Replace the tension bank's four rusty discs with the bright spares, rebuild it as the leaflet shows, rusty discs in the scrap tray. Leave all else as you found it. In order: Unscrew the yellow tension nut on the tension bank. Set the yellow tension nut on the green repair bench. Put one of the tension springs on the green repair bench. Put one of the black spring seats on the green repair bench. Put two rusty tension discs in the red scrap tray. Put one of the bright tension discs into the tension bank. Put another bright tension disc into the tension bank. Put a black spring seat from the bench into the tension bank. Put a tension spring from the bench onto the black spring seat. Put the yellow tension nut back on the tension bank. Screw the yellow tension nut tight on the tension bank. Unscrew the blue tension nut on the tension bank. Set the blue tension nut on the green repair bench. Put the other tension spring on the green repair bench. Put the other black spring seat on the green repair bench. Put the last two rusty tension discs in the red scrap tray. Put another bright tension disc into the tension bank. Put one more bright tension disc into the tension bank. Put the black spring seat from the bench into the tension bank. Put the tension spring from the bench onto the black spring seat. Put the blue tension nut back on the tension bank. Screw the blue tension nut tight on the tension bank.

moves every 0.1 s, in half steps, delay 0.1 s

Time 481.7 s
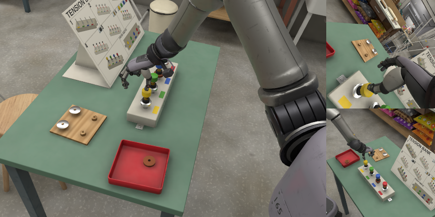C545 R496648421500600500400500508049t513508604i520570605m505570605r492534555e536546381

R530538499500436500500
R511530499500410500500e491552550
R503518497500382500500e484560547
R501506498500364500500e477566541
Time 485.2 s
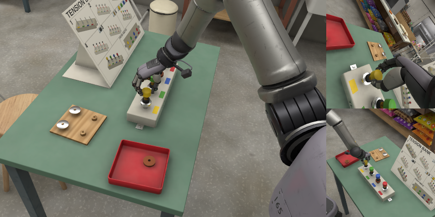C545 R501653422499600500400499493022t512522604i520556605m505556605r492535547e537549386

R501498498500562500500t504514497i499492498m500494498
R500498497500562500500t504515496i499491498m500493498
R500498497500562500500t505516496
R500498497500562500500r500501499
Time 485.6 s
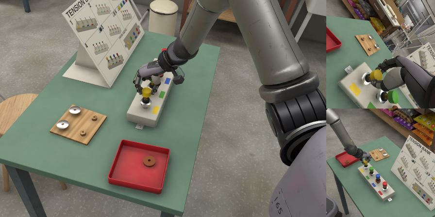C545 R501653422499600500403499526021t511522604i520556605m505556605r492536547e538546383

R501498498500562500500
R500498497500562500500
R501498498500558500500
R501498498500546500500t507516495
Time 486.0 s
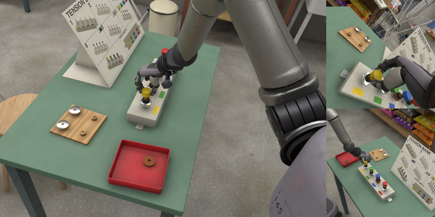C545 R501653422500600500417500555021t510522604i521555605m505556605r492537546e533545376

R501498498500534500500
R501498498500526500500t509516495m500493497
R501498498500524500500
R501498498500494500500
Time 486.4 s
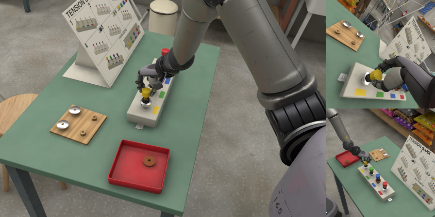C545 R501653422499600500427500568021t509522604i521555605m505556605r492537546e529546371

hold
Rt510516496i498491497
hold
R500498497
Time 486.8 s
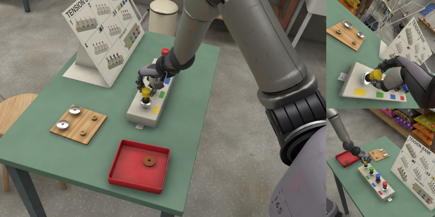C545 R501653422499600500423500564021t511522604i521556605m505556605r492537546e530545373

Rt505509498i498495499m500496499
Rt500501500i500499500m500499500
Rt500499500i500501500m500501500
Rt500497500i500503500m500503500
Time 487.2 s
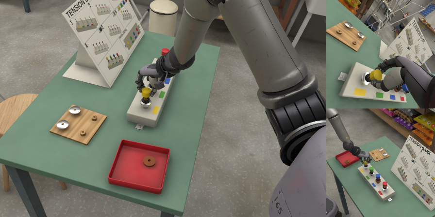C545 R501653422499600500423500564024t510521604i521557606m505557605r492537546e531545373

Rt501497500i500504500m500504500
Rt501493500i500508500m500507500r500499502
Rt502489500i500512500m500512500r500498505
Ri499510500r500498506
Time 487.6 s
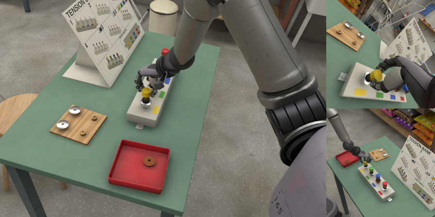C545 R501653422500600500423500564038t511514604i521565606m505564605r492535548e530545373

Rr500498505
Rr500499504
Rr500500503
hold
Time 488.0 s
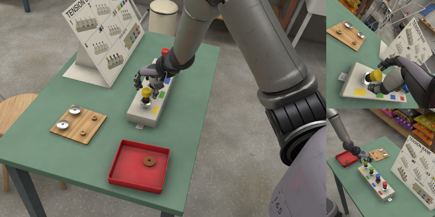C545 R501653422500600500423500564050t512508604i520571606m505571605r492534554e530545373

R501488498
R501468498
R505450512500494500500
R511442539500484500500e593468549
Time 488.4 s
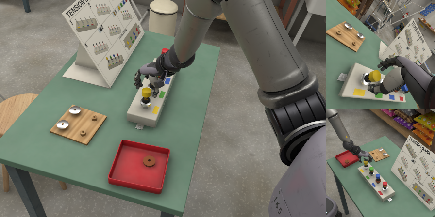C545 R501650422500600500423500564050t512508604i520571606m505571605r492534555e534543373

R520450575500474500500e609486581
R527470606502466501500e577514585
R535488628503462500500e515542571
R538498636501458498500e467566559
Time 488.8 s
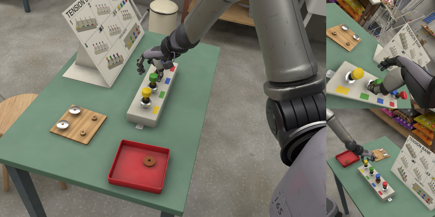C545 R504644436498600500414498551050t512508604i520571606m505571605r492534555e546543385

R540506635501456496500
R537518619500460494500
R534530598500466497500
R524542563500478497500
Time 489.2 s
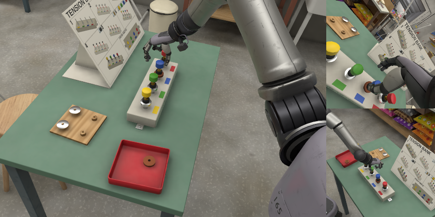C545 R509646456500600500405500531050t512508604i520571606m505571605r492534555e542555395

R515544532501488498500
R505532510
hold
hold
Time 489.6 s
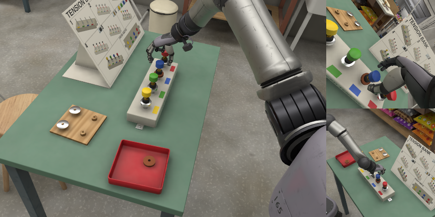C545 R511652460500600500403500526050t512508604i520571606m505571605r492534555e542561400

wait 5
R498498496
hold
hold
hold
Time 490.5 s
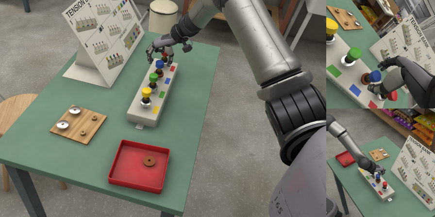C545 R511652460500600500403500526050t512508604i520571606m505571605r492534555e542562400

R486498501
R474498509
R470498522
R471498533
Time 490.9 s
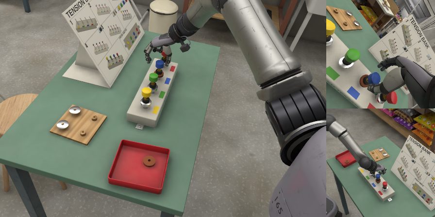C545 R508652462500600500403500526051t512507604i520571606m505571605r492534555e541563400

R466498534
R456498526t500505501e492534512
R452498503t500508501
R456498480t502510501
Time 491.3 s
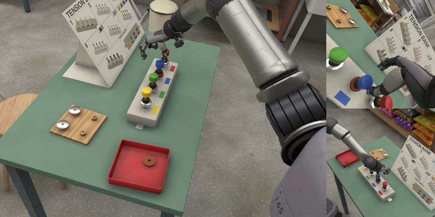C545 R503652466501600500403501526056t508502604i520571606m505571605r492534555e540568402

R474496459t505510501
R495498448t508508500
R522498453t509502500
R542500467t508497500
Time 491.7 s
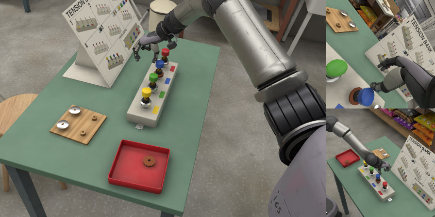C545 R500652460500600500403500526041t513517604i520571606m505571605r492534555e539564399

R546500492t504494500
R541500517t501492500
R522500535t498492500
R505498544t494492500
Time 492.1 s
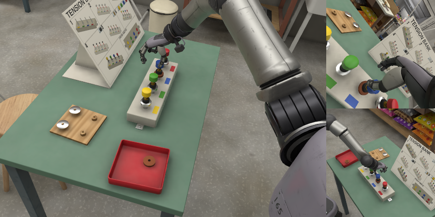C545 R506652460500600500403500526048t523510604i520571606m505571605r492534555e541563400

R482498542t491495500
R463498531t489502501
R452498509t491507501e490518505
R452498482t493511500
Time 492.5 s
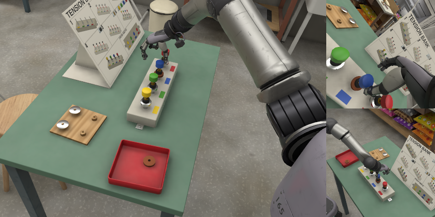C545 R504652466501600500404501526060t510498604i520571606m505571605r492534555e540568402

R470496461t499513500
R492496448t504512501
R518498452499500502500t510507501
R539498465t511500501
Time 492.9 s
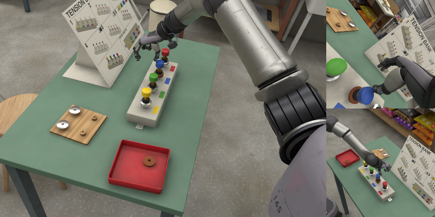C545 R500652461500600500403500525040t505518603i520571606m505571605r492534555e539564399

R546500490t511493501
R545502515t507489501
R528502535t501486501
R510502546t496486501
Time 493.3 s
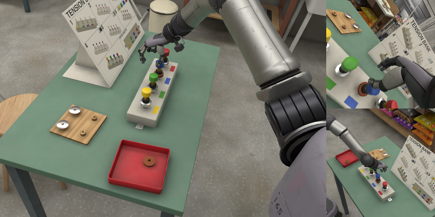C545 R505652460500600500403500526044t524514604i520571606m505571605r492534555e541563400

R483500544t494488501
R466500534t490496500
R454500510t489504501
R453498484t490510501e490498494
